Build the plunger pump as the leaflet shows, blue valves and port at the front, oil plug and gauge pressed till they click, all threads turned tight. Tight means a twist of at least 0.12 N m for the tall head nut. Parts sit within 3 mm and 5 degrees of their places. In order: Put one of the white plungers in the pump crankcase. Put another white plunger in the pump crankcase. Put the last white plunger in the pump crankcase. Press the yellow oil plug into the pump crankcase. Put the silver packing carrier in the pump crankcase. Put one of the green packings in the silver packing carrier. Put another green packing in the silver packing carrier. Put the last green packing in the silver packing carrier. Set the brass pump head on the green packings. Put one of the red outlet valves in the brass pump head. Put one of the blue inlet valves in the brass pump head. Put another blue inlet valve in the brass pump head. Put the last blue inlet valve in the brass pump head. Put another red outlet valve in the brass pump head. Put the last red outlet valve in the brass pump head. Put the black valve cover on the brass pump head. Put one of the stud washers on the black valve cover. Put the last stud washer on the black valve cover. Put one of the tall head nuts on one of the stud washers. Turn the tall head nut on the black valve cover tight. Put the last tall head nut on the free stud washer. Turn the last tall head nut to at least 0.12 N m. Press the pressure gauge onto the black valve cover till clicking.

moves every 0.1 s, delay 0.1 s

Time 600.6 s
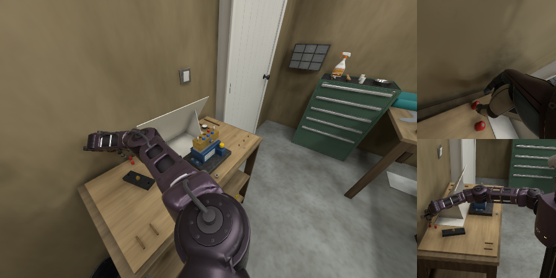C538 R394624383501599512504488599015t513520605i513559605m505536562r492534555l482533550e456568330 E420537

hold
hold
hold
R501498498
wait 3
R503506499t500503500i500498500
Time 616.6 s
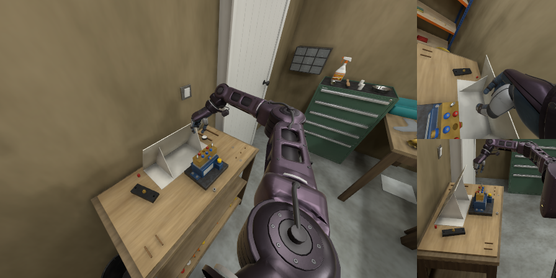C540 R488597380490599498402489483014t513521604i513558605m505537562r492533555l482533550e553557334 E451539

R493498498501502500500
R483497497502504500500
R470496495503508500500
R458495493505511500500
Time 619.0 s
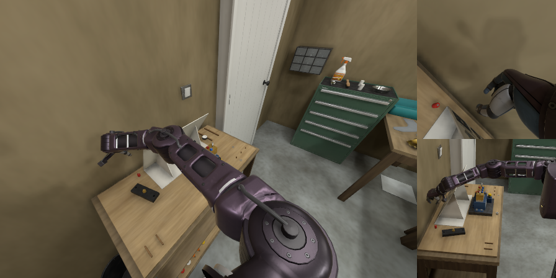C540 R401623371515593533425489565016t513520604i513559605m505537562r492533555l482533550e475567323 E451539

R500500498
hold
hold
hold
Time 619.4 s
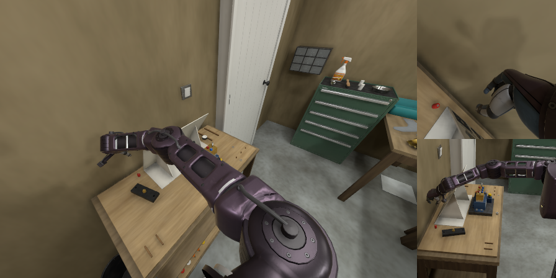C540 R401623371515593533425488566016t513520604i513559605m505537562r492533555l482533550e475567323 E451539

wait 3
R501499498
R501503498e499501500
R500509498e499507499
R500516498e498516500
R500523499e499523499
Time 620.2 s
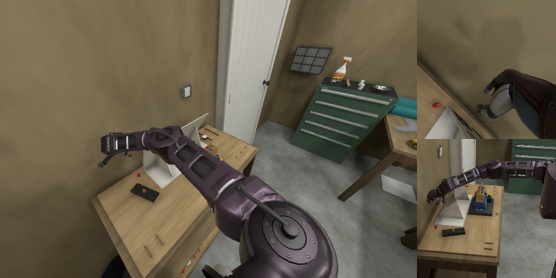C540 R401624371515593533425488566016t513520604i513559605m505537562r492533555l482533550e475568323 E451539

R500526499e499525498
R500522499e499522499
R500520498e500521500
R500520498e500522500
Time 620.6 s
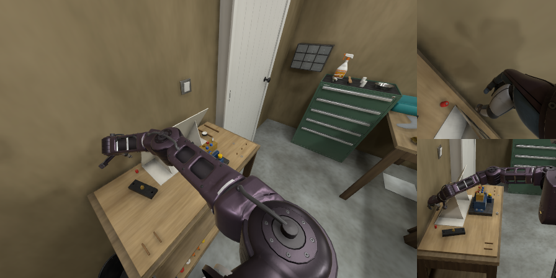C540 R401625371515593533425488566016t513520604i513559605m505537562r492533555l482533550e475568322 E451539

R501522499e500523500
R501521499e500522500
R500518499e500520500
R500518498e500520500
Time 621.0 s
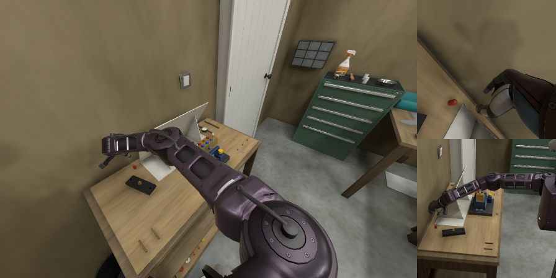C540 R401625371515593533425488566016t513520604i513559605m505537562r492533555l482533550e475568322 E451539

R500518498e500520500
R500518499e500519500
R500519499e500521500
R500518499e500521501
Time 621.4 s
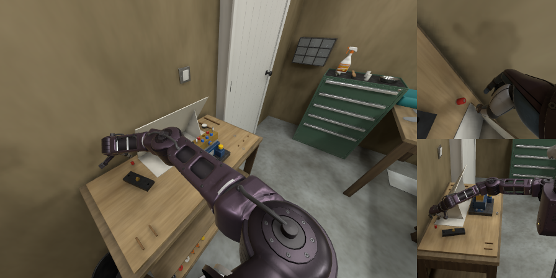C540 R401625371515593533425488566016t513520604i513559605m505537562r492533555l482533550e475568322 E451539

R501514499e502518502
R501507499
hold
hold
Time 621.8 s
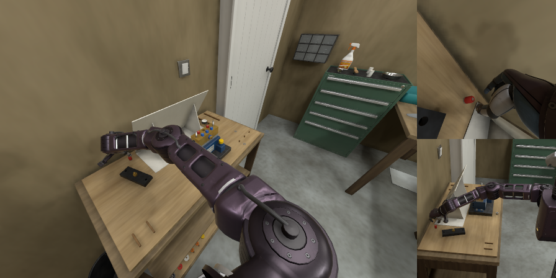C540 R401623371515593533425488566016t513520604i513559605m505537562r492533555l482533550e475567323 E451539

hold
R500500498
hold
R500502498t500501500i500498500
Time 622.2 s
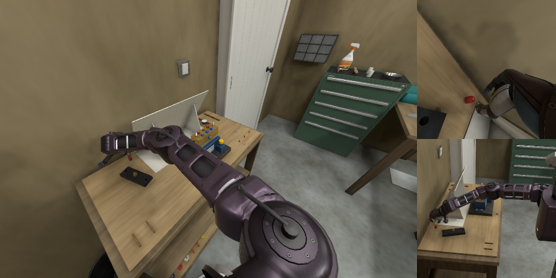C540 R401623371515593533425488566016t513520604i513559605m505537562r492533555l482533550e475567323 E451539

R499508497t500505499i500494499m500500499r500501499l500500499
R498515496t500501500i500499500m500500501r500500501l501500500
R498517497t500505500i500495499m500500499r500500499l500500499
R499516497t500502501i500497501m500500501r500500501l500500501
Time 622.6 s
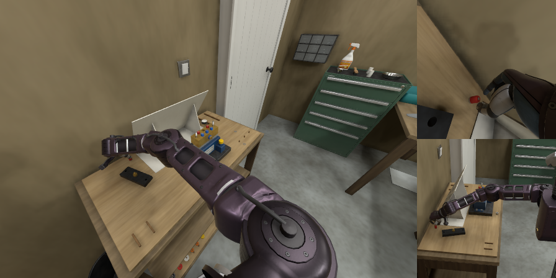C540 R400627370515593533425488566012t513522604i513556605m505537562r492534555l482533549e474569322 E451539

R500509498t500503500
R501503499t500503500i500496500
Rt500504500i501493500
hold
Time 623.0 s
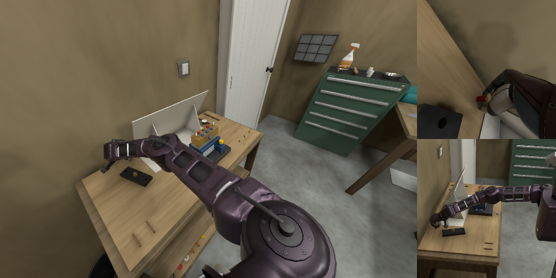C540 R400631370515593533425488566005t513526604i513551606m505537563r492534556l482533550e473572320 E451539

Rt500502499i501496498
Rt500505498i501493497m500500497r500500498l501500498
Ri501494497
Rt501508498i501494498r500500497l501500498
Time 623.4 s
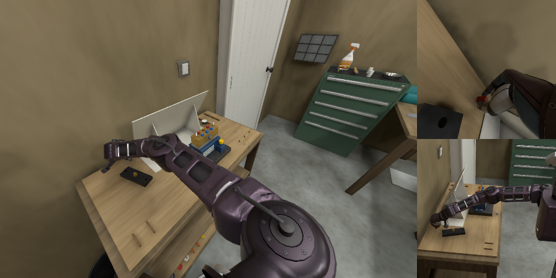C540 R400631370515593533425488566005t512526604i513549605m505537561r492534555l482533549e473572320 E451539

Rm500500497l500500498
Rr500500498l500500498
hold
Rt501507499m500500498r500501498l500501498
hold
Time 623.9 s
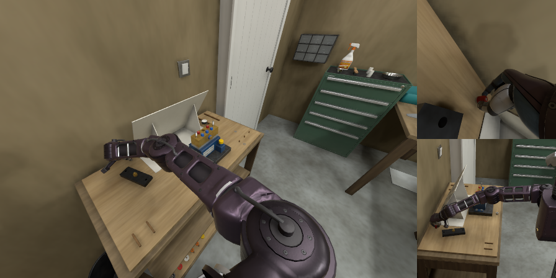C540 R400631370515593533425488566004t513526604i514549605m506537558r492533552l482533547e473572320 E451539

hold
hold
hold
hold
hold
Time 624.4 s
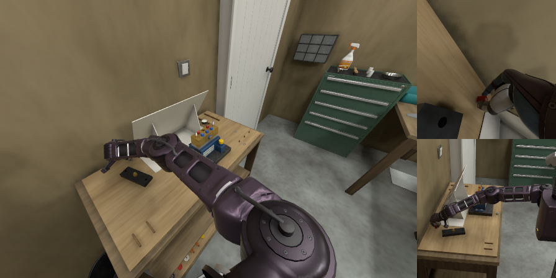C540 R400631370515593533425488566004t512526605i514549605m506537556r492534550l482534545e473572320 E451539

hold
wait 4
Rt502507498r500501499
hold
hold
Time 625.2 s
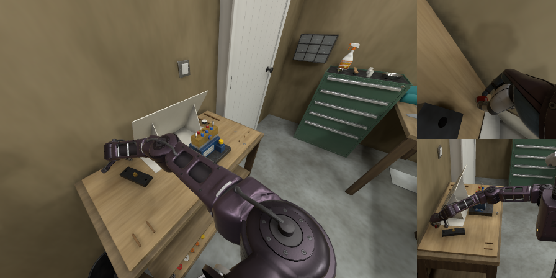C540 R400631370515593533425488566004t513526605i514550605m506537556r492535550l482534545e473572320 E451539

hold
hold
hold
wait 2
R500496499
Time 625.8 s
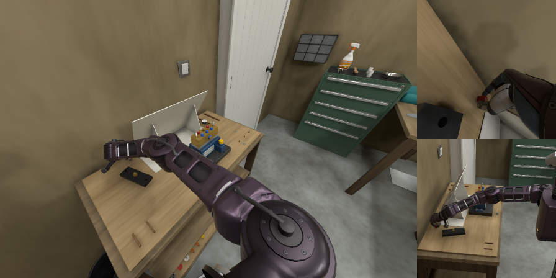C540 R400631370515593533425488566004t513526605i514550605m506537556r492535549l482534545e473572320 E451539

R500489499e499489500
R500480499e500480500
R500473498e500475501
R501474498e501477501
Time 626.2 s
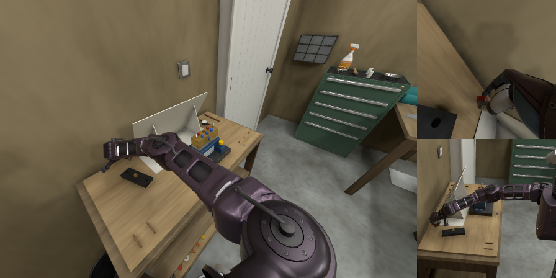C540 R400630370515593533425488566004t514526605i514550605m506537556r492535549l482534545e473571320 E451539

R500475499e500477500
R500478499e500479500
R500480498e500481500
R501482498e500482499
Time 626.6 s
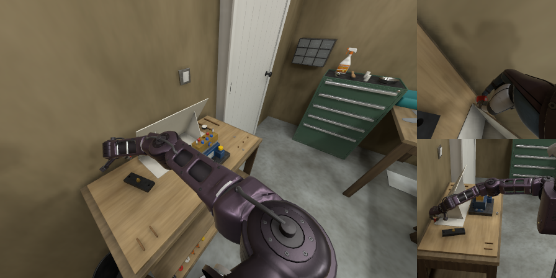C540 R400629370515593533425488566004t514526605i514550605m506537556r492535549l482534545e473570321 E451539

R500484499e498483497
Re498489496
R500497498
hold
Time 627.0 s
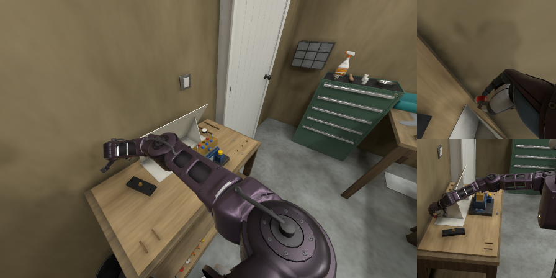C540 R400631370515593533425488566004t514526605i514550605m506537556r492535549l482534545e473571320 E451539

hold
hold
R503489499500498500500
R505477499500496500500
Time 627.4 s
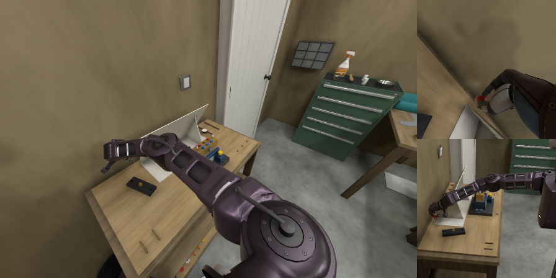C540 R400631370515593533425488566004t514526605i514550605m506537556r492535549l482534545e473571320 E451539

R509463501500494500500
R512455501500493500500
R513448501500492500500
R513444500499491500500
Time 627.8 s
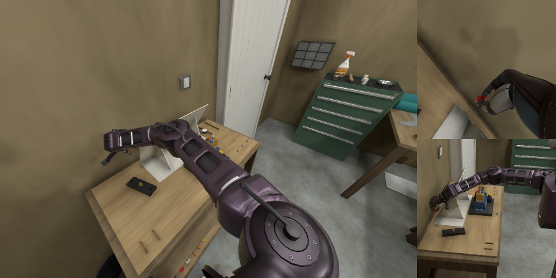C540 R403618371512593535421488560004t514526605i514550605m506537556r492535549l482534545e481563328 E451539

R514443500499490500500e527467513
R514443500500490500500
R515443501500490499500
R517445502500490499500
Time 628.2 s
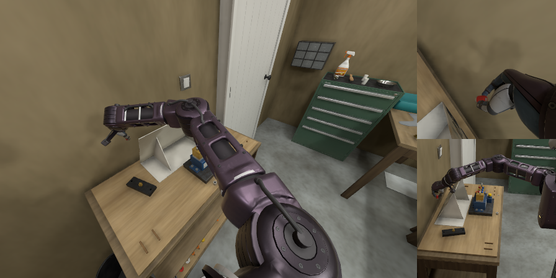C540 R408595371507593536413488548004t514526605i514550605m506537556r492535549l482534545e492550333 E451539

R526449503500489500500
R536458504500489500500
R546470506499489500500
R553483508499490500500e554497507
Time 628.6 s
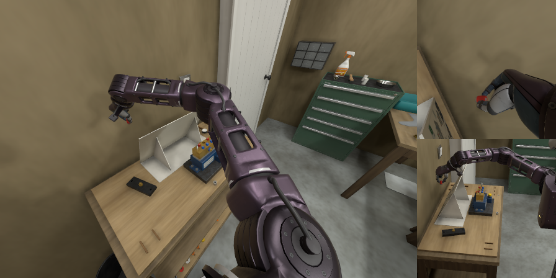C540 R419575373502593537407488535004t514526605i514550605m506537556r492535549l482534545e506542337 E451539

R556496508500491500500
R556505508500491499500
R555512507499490499500
R554519508499490499500
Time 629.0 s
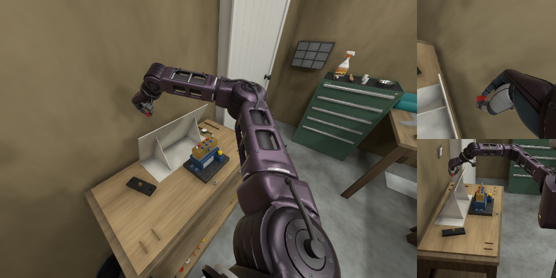C540 R440572377496593537403488521004t514526605i514550605m506537556r492535549l482534545e528543339 E451539

R551525507500490500500
R550530507500490500500
R547532506499490500500
R546533506499490499500
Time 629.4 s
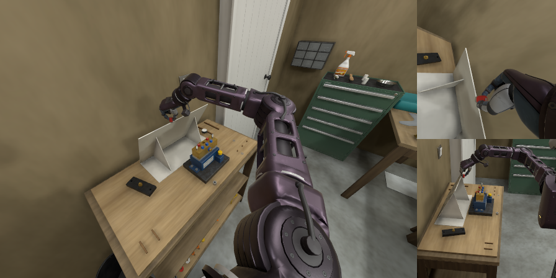C540 R461581381491593536401488507004t514526605i514550605m506537556r492535549l482534545e547551336 E451539

R546533507500490499500
R546532507500490500500
R545531506500490500500
R539529505500491500500
